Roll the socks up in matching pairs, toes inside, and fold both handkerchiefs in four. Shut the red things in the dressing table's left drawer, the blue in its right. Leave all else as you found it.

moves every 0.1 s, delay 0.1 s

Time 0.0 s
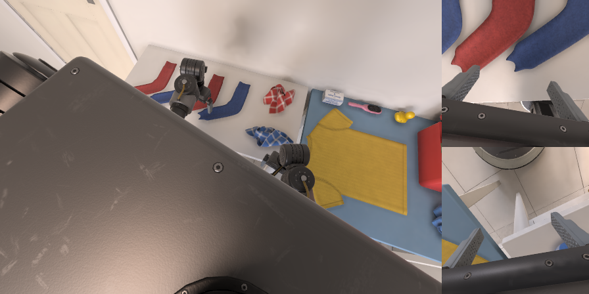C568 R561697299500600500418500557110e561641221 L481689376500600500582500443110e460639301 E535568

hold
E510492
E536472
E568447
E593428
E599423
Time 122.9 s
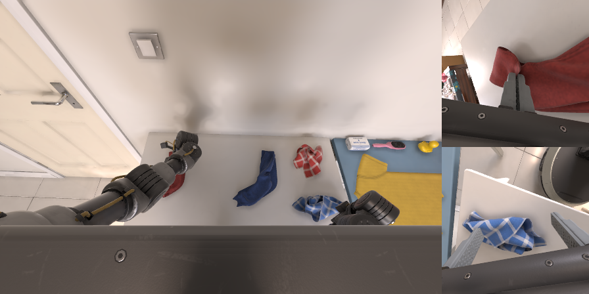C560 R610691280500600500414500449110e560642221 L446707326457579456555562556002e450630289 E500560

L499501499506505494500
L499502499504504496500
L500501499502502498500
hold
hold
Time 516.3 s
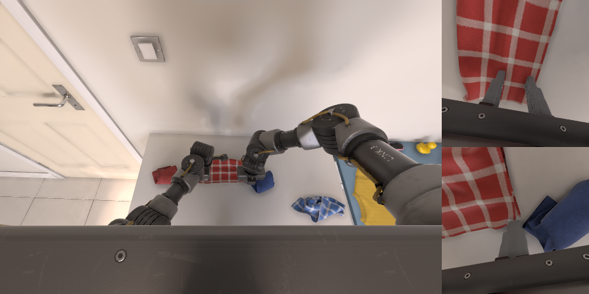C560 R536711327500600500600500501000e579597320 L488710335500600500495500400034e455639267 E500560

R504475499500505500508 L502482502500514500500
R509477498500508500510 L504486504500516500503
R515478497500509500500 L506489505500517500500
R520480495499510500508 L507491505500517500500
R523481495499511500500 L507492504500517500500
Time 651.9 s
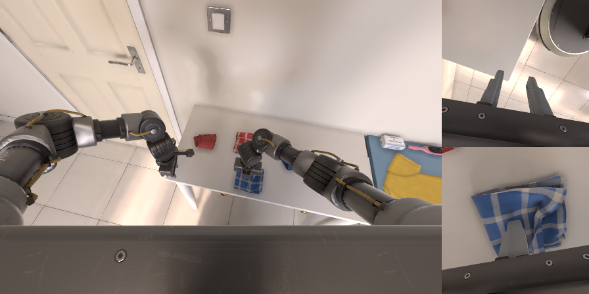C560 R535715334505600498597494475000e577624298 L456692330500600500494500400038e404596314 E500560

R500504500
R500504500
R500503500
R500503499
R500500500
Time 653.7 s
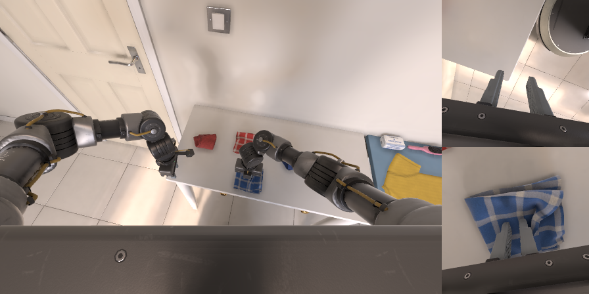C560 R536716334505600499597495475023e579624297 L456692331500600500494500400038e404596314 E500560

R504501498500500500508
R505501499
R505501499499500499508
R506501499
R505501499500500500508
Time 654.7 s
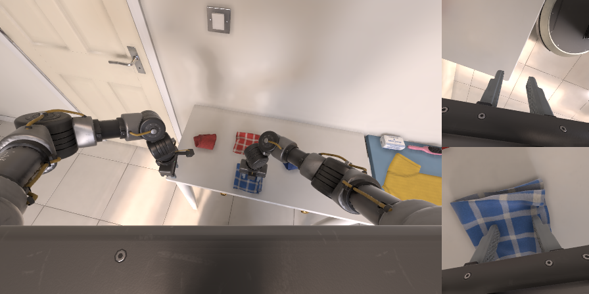C560 R541716332505600499597495475062e583624296 L456692331500600500494500400038e404596314 E500560

R504501499
hold
hold
hold
R501497499
R502493499
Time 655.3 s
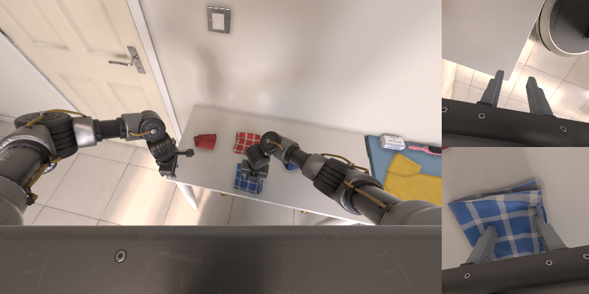C560 R542715332505600499597494475062e584624295 L456692330500600500494500400038e404596314 E500560

R502487500500500499503
R502483500
R501483499
R500484497
R498484495499500500496e502496504
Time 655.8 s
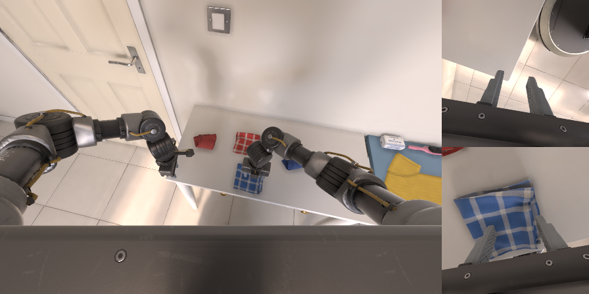C560 R543708331506600499597494475065e586624296 L456692330500600500494500400038e404596314 E500560

R496485492499500500495e502494507
R496488491e503493508
R496492492e503494507
R498495496e501496505
hold
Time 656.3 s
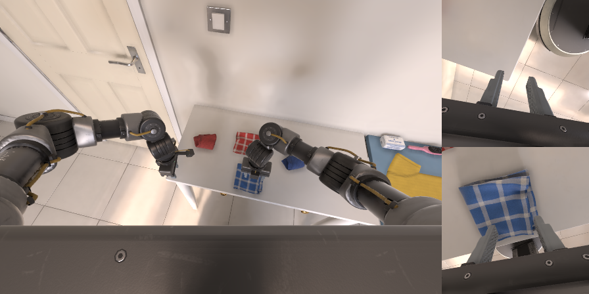C560 R541701328506600498597494475060e588621299 L456692330500600500494500400038e404596314 E500560

hold
hold
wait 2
B500500497
B498500487
B496500472
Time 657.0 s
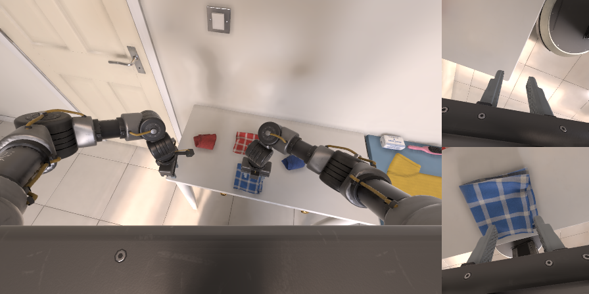C560 R541701328506600498597493475060e588621299 L457692330500600500494500400038e404596314 E500560

R502500499 B494500457
L503499499 B493500446
B491500437
R501500499 B490501431
L500500500 B490501428
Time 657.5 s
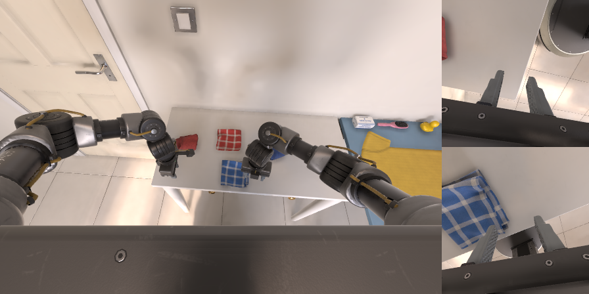C560 R541702328506600498597493475060e588621299 L457692330500600500494500400038e404596314 E500560

B490501427
B491501431
B491501437
B492500445
B494500458
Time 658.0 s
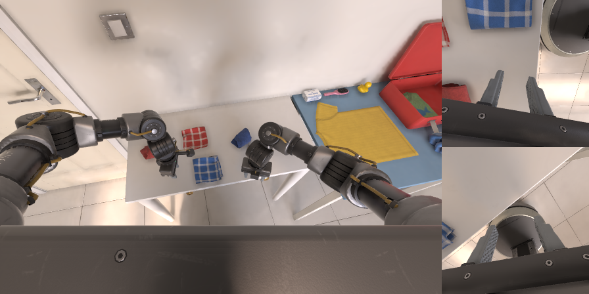C560 R541702327506600498597494475060e589621297 L457692330500600499494499400038e406596315 E500560

L498500500 B496500471
L498500500 B498500485
R498500501 L498500500
hold
hold
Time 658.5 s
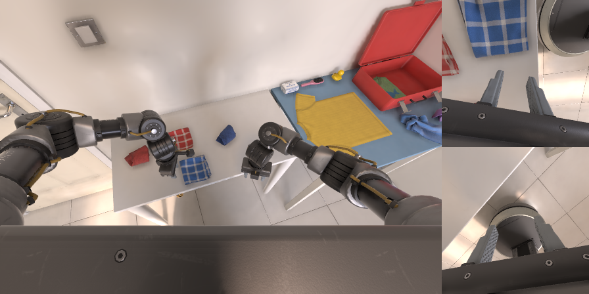C560 R541701328506600498597494475060e588621299 L456691330500600500494500400038e404596314 E500560

hold
hold
L498500497500496500500
L495500493500492500500
L493500489500487500500
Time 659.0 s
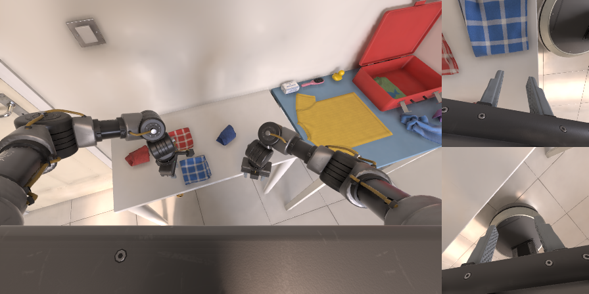C560 R541702328506600498597494475060e587621299 L456691330500600500498500400038e402597313 E500560

L492500486500484500503
L491500485500482500500
L491500485500482500500
L492501485500482500500
L494501486500482500500
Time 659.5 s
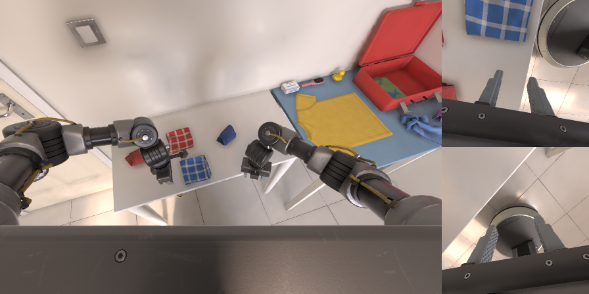C560 R541701328506600498597493475060e588621299 L451691322500600500528500404041e396599308 E500560

L494501486500482500500
L494500487500482500500
L495500486500482500503
L496501486500482500500
L497501487500482500500
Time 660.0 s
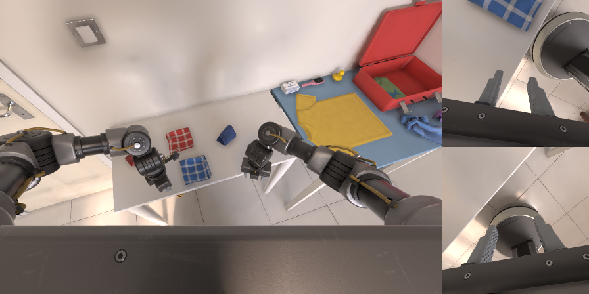C560 R541701328506600498597493475060e588621299 L448692315500600500558500418041e392602303 E500560

L497501487500482500500
L498501488500482500500e496502495
L499501488500482500500
L501501488500482500500
L501501488500483500503e499502498
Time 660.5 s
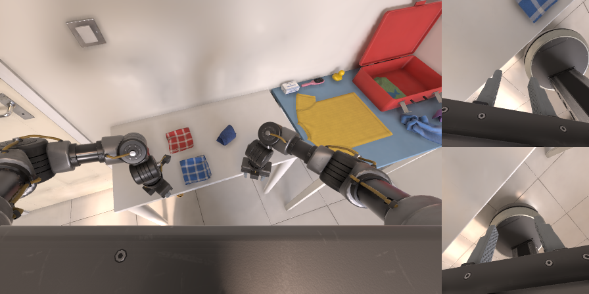C560 R541702328506600498597493475060e588621299 L447692309500600500582500442044e390604299 E500560

L502501489500482500500e499502498
L503501490501482500500e500504496
L504504489503483500500e500508493
L505506488504483500500
L506508488504483499500
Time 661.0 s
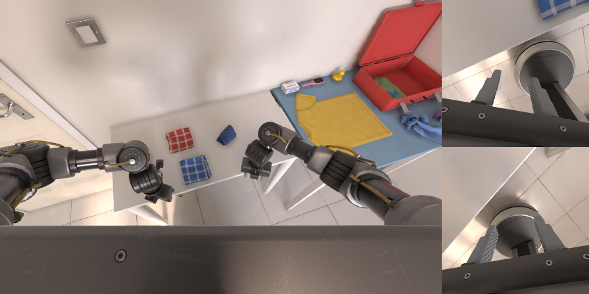C560 R541701328506600498597493475060e588621299 L449694303500600503596501472047e390607297 E500560

L506510488504483499500
L505512488505483500503
L506513489505483500500
L506515490505482500500
L505515492505482500500
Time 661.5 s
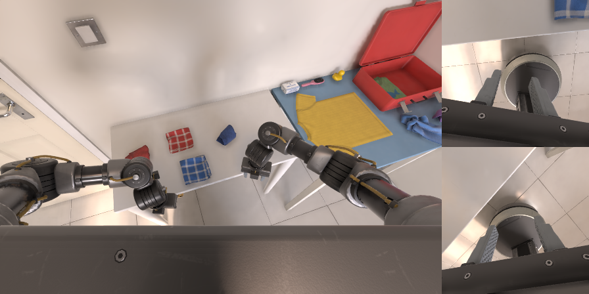C560 R541701328506600498597493475060e588621299 L452700297498599511600502504050e393615290 E500560

L504515495505483500500
L504515498505484499500e502515478
L504516502509490501500e499514477
L504515504514497503503e499506489
L504516504516500505500e507497512
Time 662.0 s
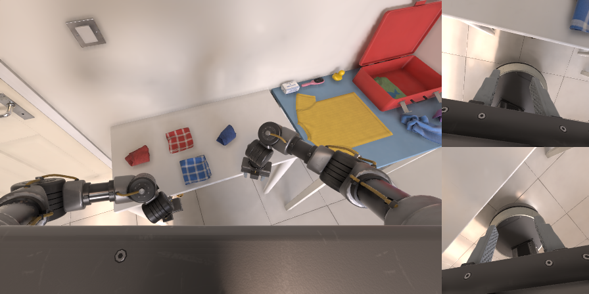C560 R541701328506600498597493475060e588621299 L454708296493597522596500530050e394622281 E500560

L503516504517500505500e520492531
L503516506517501505500
L502517507517501506500
L502512507513501504500
Le513505501
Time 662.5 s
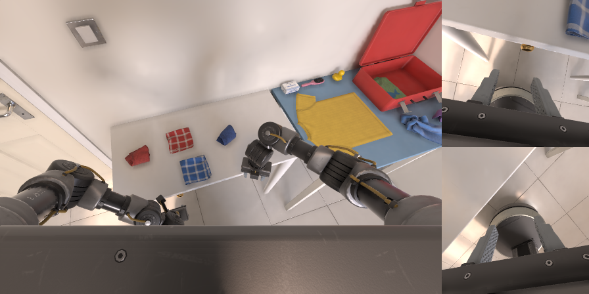C560 R541702328506600498597493475060e587621299 L456718298484585550596500529053e412621296 E500560

Le496506490
L499500498e493507487
Le495507488
L501500500500500500500e496508487
L501500500e497508486
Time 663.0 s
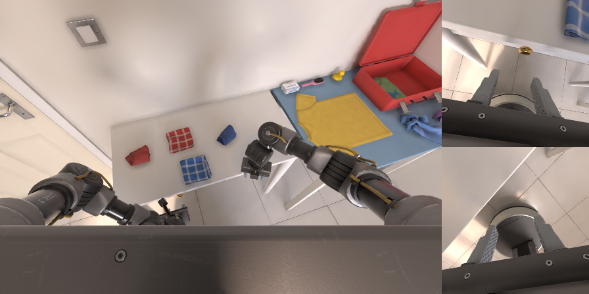C560 R541701328506600498597493475060e588621299 L457718299484584552596500529053e409624290 E500560

Le498508485
Le498509483
Le498510481
Le498510479
Le499510478
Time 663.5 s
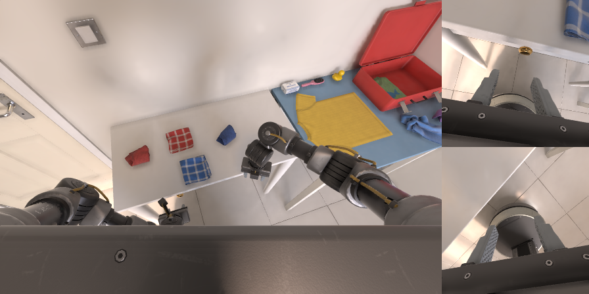C560 R541701328506600498597493475060e588621299 L456718298484584552596500529053e407629279 E500560

Le499511475
Le499511473
Le499511471
Le501510469
Le502510467
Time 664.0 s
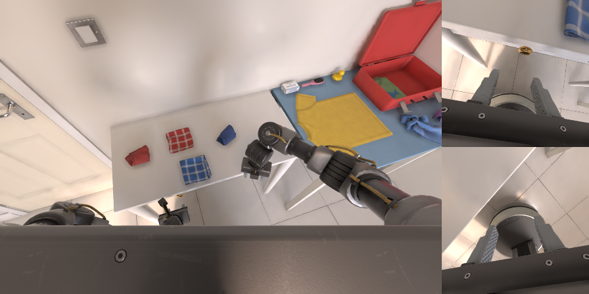C560 R541701328506600498597493475060e588620299 L456718299484584552596500529053e406634265 E500560

Le503509466
Le505509465
Le507508465
Le509507465
Le511506464
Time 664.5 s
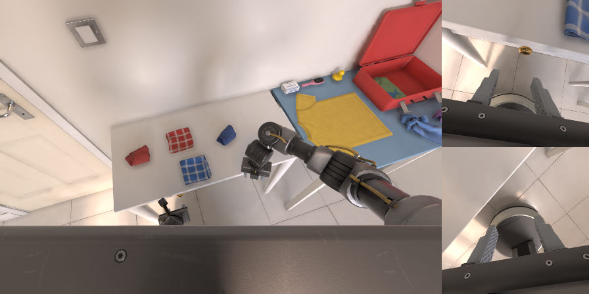C560 R541701328506600498597493475060e588621299 L456718299484584552596500529053e408639246 E500560

Le513505464
Le516505464
L500501500502500500500e518504468
L502507502508500502500e522504479
L503513505514500504500
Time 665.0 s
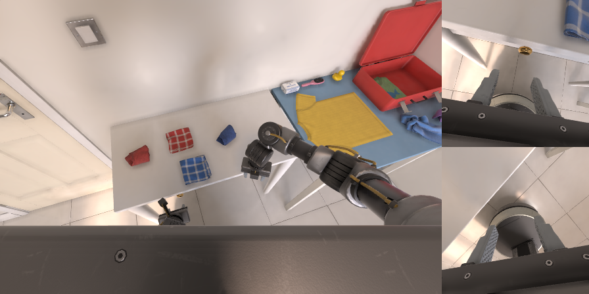C560 R541701328506600498597493475060e588621299 L456719299483582555596500529053e417641230 E500560

L504515507517500505500
L503514509518500506500
L502512513518500506500
L500511516517500505500
L499509515514500504500
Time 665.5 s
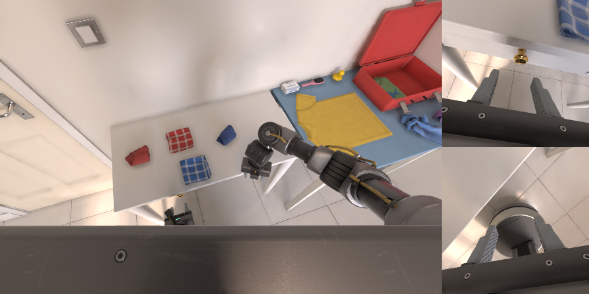C560 R541701328506600498597493475060e588621299 L458726304477561576596500529053e435644232 E500560

L499506510510500503500
L500503505
hold
L500500499500500500500
hold
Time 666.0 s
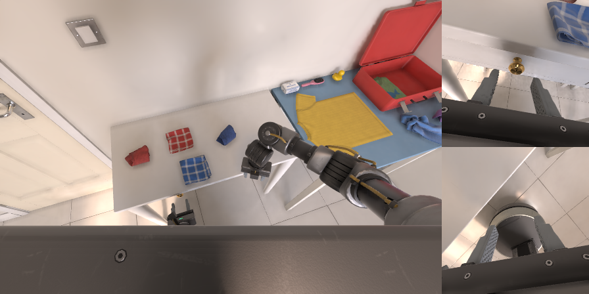C560 R541702328506600498597493475060e587621299 L457728308475550583596500529053e443644234 E500560

hold
L499502502
L499504505
L499506509
L499508511
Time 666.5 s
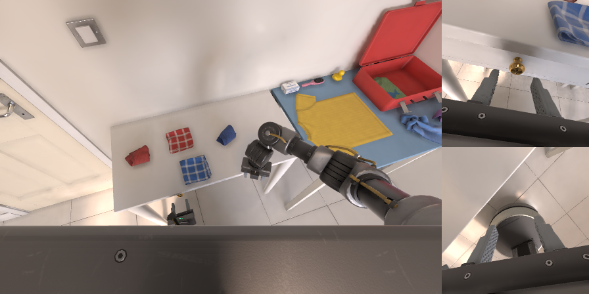C560 R541702328506600498597493475060e588621299 L457729309475550583596500529053e445644236 E500560

L498509512
L498509511
L497509512
L497508511
L498505507
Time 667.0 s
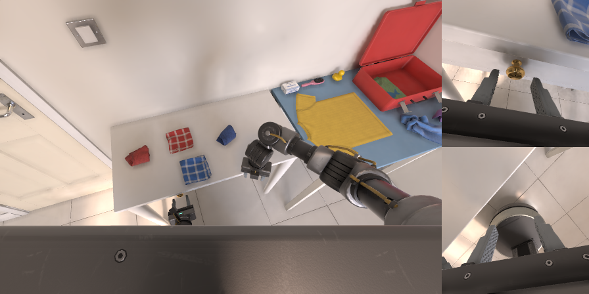C560 R541702328506600498597493475060e588621299 L456734315475550583596500529053e454643245 E500560

Le508498509
hold
Le496501504
Le491502503
L499499501500500501500e489502503
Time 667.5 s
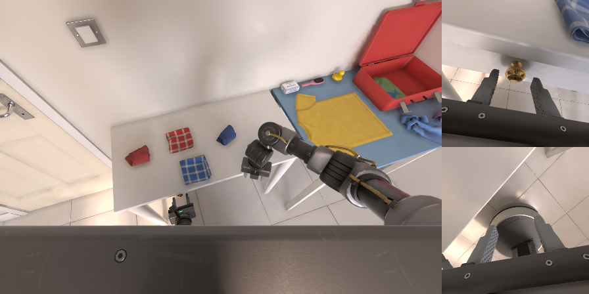C560 R541702328506600498597493475060e587621299 L455735316475550583596500529053e455643248 E500560

Le488502503
Le487501504
Le487501506
Le486501508
Le486500509
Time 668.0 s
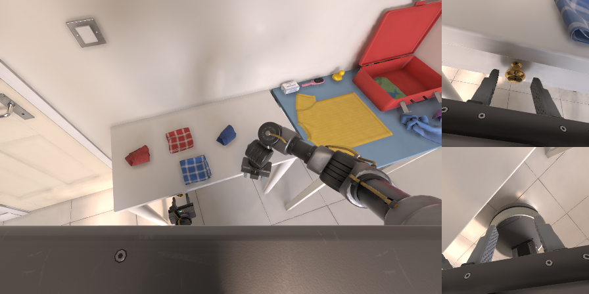C560 R541702328506600498597493475060e588621299 L456735316475550583596500529053e448643250 E500560

L498503503
L497506508e506499506
L498506510
L498504509
L499503504
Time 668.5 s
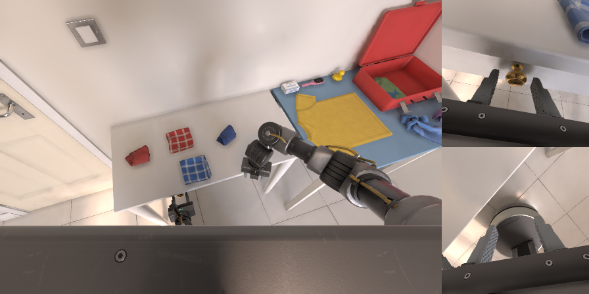C560 R541702328506600498597493475060e588621299 L454737319475550583596500529053e450643253 E500560

hold
hold
L500500500500500500487
hold
hold
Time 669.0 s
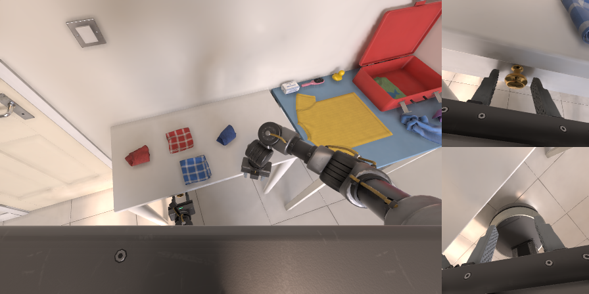C560 R541702328506600498597493475060e588621299 L454737320475550583596500529051e451643253 E500560

hold
L499500500500500500486
hold
L500500500500500500490
L500500500500500500490
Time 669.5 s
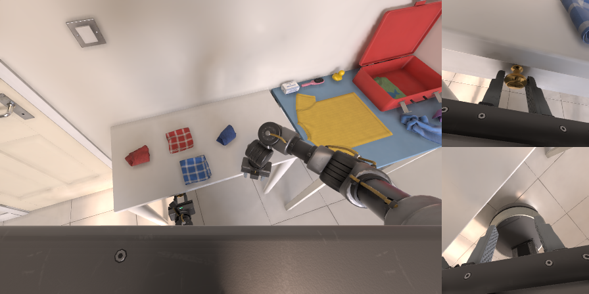C560 R541702328506600498597493475060e588621299 L454737320475550583596500529035e451643253 E500560

L500500500500500500490
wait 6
L500500498
L501500496
L502500494
L502500493
L502500492
L503500491
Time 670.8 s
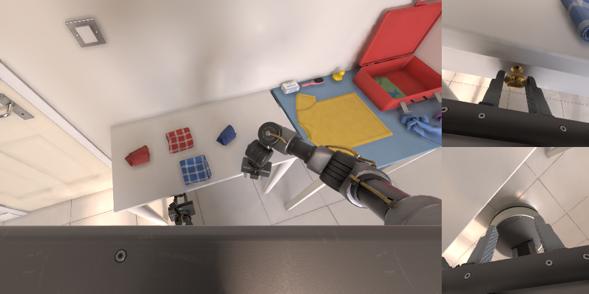C560 R541702327506600498597493475060e588621299 L455737319475550583596500529035e451643252 E500560

L503500489
L503500489
hold
hold
hold
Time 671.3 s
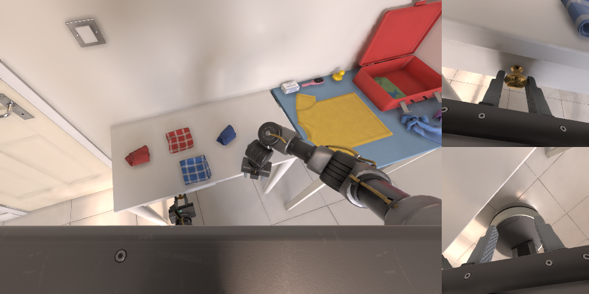C560 R541702328506600498597493475060e588621299 L455737317475550583596500529035e451643250 E500560

hold
L502500494
L503500490
L504500485
L506500481
L506501480
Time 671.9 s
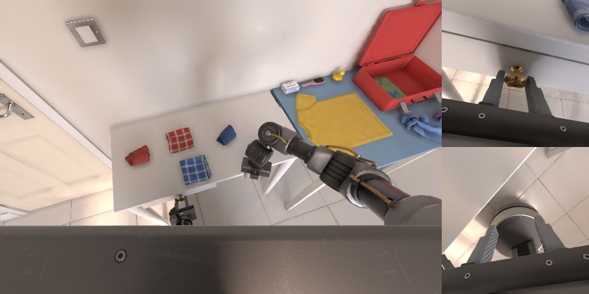C560 R541702328506600498597493475060e588621299 L457737313475550583596500529035e452643248 E500560

L506501480
L506501480498500500500
L506501480497500499500
L506501480496500499500
L506502480496500498500
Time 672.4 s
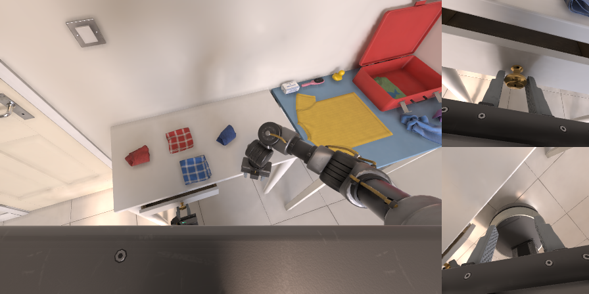C560 R541702328506600498597493475060e588621299 L460737303475552581596501529035e451644243 E500560

L506502480496500498500
L506502480496500498500
L506502480496500498500
L506502480496500498500
L506502480496500498500
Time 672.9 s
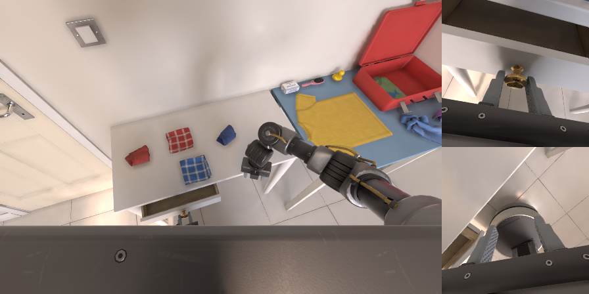C560 R541702328506600498597493475060e588621299 L463737293475558578596501529035e447644240 E500560

L506502479496500498500
L506502479496500498500
L506501479495500498500
L506501480495500498500
L505501481496500498500
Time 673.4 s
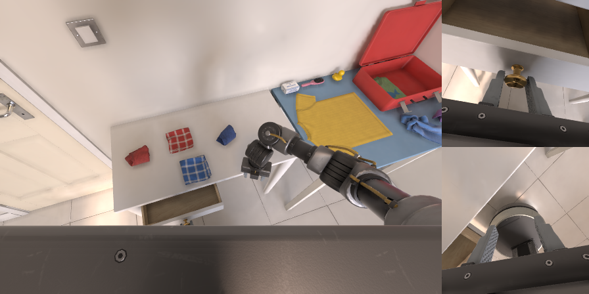C560 R541702328506600498597493475060e588621299 L466737283477563574596501530035e444644236 E500560

L504501483497500498500
L503500486497500498500
L502500491
hold
hold
